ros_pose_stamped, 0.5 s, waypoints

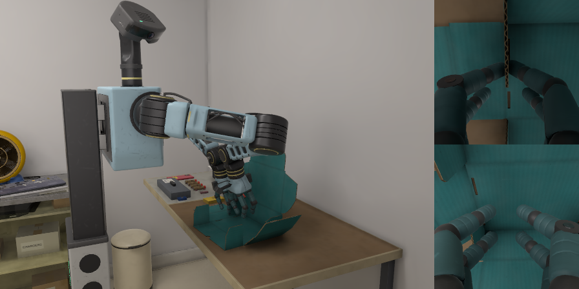R 411 -56 96, 25 2 -97, -8 100 0, 22, tips 19 -19 131, 19 19 131, -19 19 131, -19 -19 131. L 436 118 50, 21 1 -98, 8 -100 0, 0, tips 19 6 130, 19 -7 125, -19 -28 131, -19 28 131. Base. Camera -161 -1110 541, 40 90 -17, 91 -41 -1
right_pose: {position: {x: 0.4115, y: -0.0564, z: 0.0962}, orientation: {x: -0.041, y: 0.991, z: 0.006, w: 0.125}}
right_gripper: {position: 0.0221}
right_thumb: {thumb_x: 0.0186, thumb_y: -0.0193, thumb_z: 0.1312}
right_index: {index_x: 0.0186, index_y: 0.0189, index_z: 0.1310}
right_middle: {middle_x: -0.0186, middle_y: 0.0188, middle_z: 0.1308}
right_ring: {ring_x: -0.0186, ring_y: -0.0191, ring_z: 0.1312}
left_pose: {position: {x: 0.4358, y: 0.1181, z: 0.0496}, orientation: {x: -0.993, y: -0.039, z: -0.108, w: 0.002}}
left_gripper: {position: 0.0000}
left_thumb: {thumb_x: 0.0193, thumb_y: 0.0062, thumb_z: 0.1298}
left_index: {index_x: 0.0186, index_y: -0.0065, index_z: 0.1255}
left_middle: {middle_x: -0.0186, middle_y: -0.0276, middle_z: 0.1311}
left_ring: {ring_x: -0.0186, ring_y: 0.0277, ring_z: 0.1312}
base: {forward: 0.0000, left: 0.0000, turn_left: 0.000}

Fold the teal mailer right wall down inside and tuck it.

right_pose: {position: {x: 0.3929, y: -0.0751, z: 0.1032}, orientation: {x: -0.045, y: 0.982, z: 0.007, w: 0.183}}
right_gripper: {position: 0.0228}
right_thumb: {thumb_x: 0.0186, thumb_y: -0.0191, thumb_z: 0.1307}
right_index: {index_x: 0.0186, index_y: 0.0193, index_z: 0.1311}
right_middle: {middle_x: -0.0186, middle_y: 0.0193, middle_z: 0.1306}
right_ring: {ring_x: -0.0186, ring_y: -0.0187, ring_z: 0.1305}
left_pose: {position: {x: 0.4358, y: 0.1185, z: 0.0481}, orientation: {x: -0.993, y: -0.040, z: -0.108, w: 0.003}}
left_thumb: {thumb_x: 0.0192, thumb_y: -0.0187, thumb_z: 0.1135}
left_index: {index_x: 0.0186, index_y: 0.0095, index_z: 0.1166}
left_middle: {middle_x: -0.0186, middle_y: -0.0280, middle_z: 0.1312}
left_ring: {ring_x: -0.0186, ring_y: 0.0280, ring_z: 0.1312}
base: {forward: 0.0000, left: 0.0000, turn_left: 0.001}
